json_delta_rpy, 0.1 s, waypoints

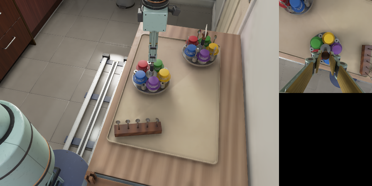R 492 -487 1017, 0 0 -100, -98 -17 0, 27. Camera -180 -590 1684, 57 13 -81, 23 -97 0

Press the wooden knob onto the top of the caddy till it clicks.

{"arm": {"position": {"x": 0.3, "y": 0.1, "z": -1.4}, "rotation": {"roll": 0.4, "pitch": -0.2, "yaw": 0.1}, "grip": 0.10}}
